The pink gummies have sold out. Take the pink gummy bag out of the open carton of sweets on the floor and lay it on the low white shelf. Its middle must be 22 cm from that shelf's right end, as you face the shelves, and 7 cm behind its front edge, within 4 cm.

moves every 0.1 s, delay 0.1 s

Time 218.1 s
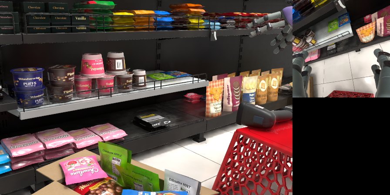C515 R601511506437560550578540548126t518426647i518574647m482574647r482426647e638403430

hold
R494501498501497498500t500506500i500494500m500494500r500506500
R484503496502493494500t500512500i500489500m500489500r500511500
R473504494503488490500t500511500i500489500m500489500r500511500
R465506491504484487500t500509499i500490499m500490499r500510499
R459508488505481485500t500506500i500489500m500489500r500511500
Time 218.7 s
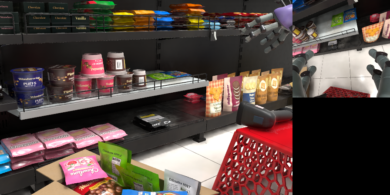C515 R593512503438565544574530560108t518438647i518562647m482562647r482438647e634402430

R456508486506479484500t500505500i500489500m500489500r500511500
R457508484507478484500t500505500i500488500m500488500r500512500
R458508482507477484500t500507500i500489500m500489500r500511500
R459507481508477485500t500508500i500489500m500489500r500511500
R460507481508478486500t500508500i500488500m500488500r500512500
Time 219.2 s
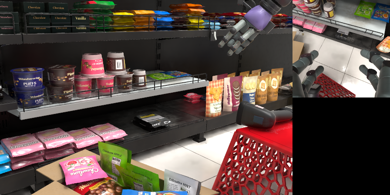C515 R569517494445578528547501588081t518448647i518545647m482545647r482455647e620401430

R460507480509478486500t500509500i500488500m500488500r500512500
R461508478509477486500t500509500i500488500m500488500r500512500
R463508477509477486500t500509500i500495500m500495500r500505500
R464508477510477487500t500511500i500495500m500495500r500505500
R464509476510477488500t500512500i500496500m500496500r500504500
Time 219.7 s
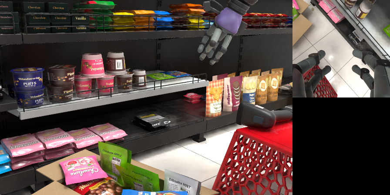C515 R548522482456587521502477597052t518462647i518531647m482531647r482470647e603401427

R465510475510477488500t500503499i500493498m500493498r500508498
R465510474510476488500t500511497i500479494m500479494r500521494
R466510474511476489500t500501500i500499500m500499500r500501500
R466511473511477489500t500510498i500492498m500492498r500508498
R467512472511477489500t500499502i500510503m500510503r500490503
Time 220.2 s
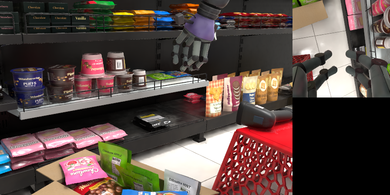C515 R529528468467592522453464581029t518474646i518519645m482519645r482482645e583403418

R467512470512476490500t500499501
R467512470512477490500
R468513469512477490500
R468514467512476491500
R469514466513476492500
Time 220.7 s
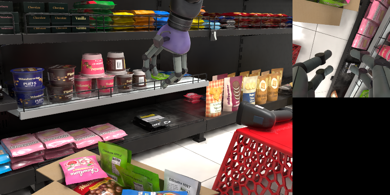C515 R511535452473592529417463542036t518474647i518526647m482526647r482474647e562409400

R469515464513477492500
R470515463514477492500
R471516461514477492500
R472515460514477492500
R473516458515477492500
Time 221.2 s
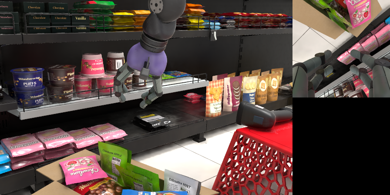C515 R494544432472587540404473492036t518474647i518526647m482526647r482474647e547420374

R475515457515478493500
R477515457514479494500
R480513461513481495500
R484511466511484496500
R488508472509487497500
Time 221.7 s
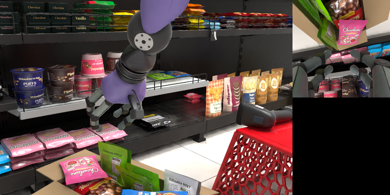C515 R481551409464579550414492450036t518474647i518526647m482526647r482474647e542438342

R491507478507490498500
R494504486504493499500
R498502494
hold
hold
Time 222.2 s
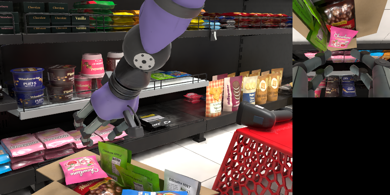C515 R478554401459576551421500438036t518474647i518526647m482526647r482474647e544446330

R499500502
R495506507
R490513513
R484520519501501500500
R481524524
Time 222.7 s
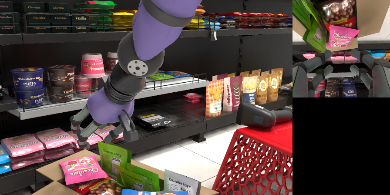C515 R474558405460575552421500439036t518474647i518526647m482526647r482474647e542449333

R480526525
R480526525500500500500
R483526522
R486524518
R489521513
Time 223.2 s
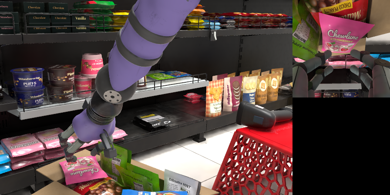C515 R464573418461575553420501439036t518474647i518526647m482526647r482474647e534465345

R493518510
R495514507
R496510505
R498505503
Rt500499500
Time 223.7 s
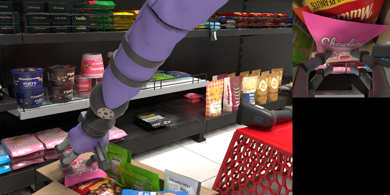C515 R460581423460575553421501439036t518474646i518526647m482526647r482474647e532476351

R500500500
hold
Ri500501500
Ri500499500m500499500r500501500
R500500500500501500500t500504501i500495500m500494500r500505500
Rt500504500
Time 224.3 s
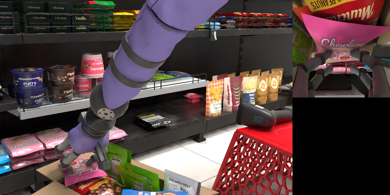C515 R461581423460575553420500439035t518474646i518525647m482526647r482475647e532476351

Rt500505500i500495500m500494500r500505500
Rt500506500i500495500m500494500r500506500
Ri500494500m500494500r500505500
Rt500506500i500494500m500494500r500506500
Rt500506500i500494500m500494500r500506500
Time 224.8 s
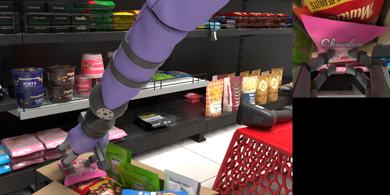C515 R461581423461575553420500440024t518480647i518521647m482517647r482482647e532476351

Rt500507500i500493500m500494500r500506500
Rt500507499i500493499m500494500r500506500
Rt500508499i500492499m500494500r500506500
Rt500508499i500492499m500494500r500506500
Rt500507499i500493499m500494499r500506499
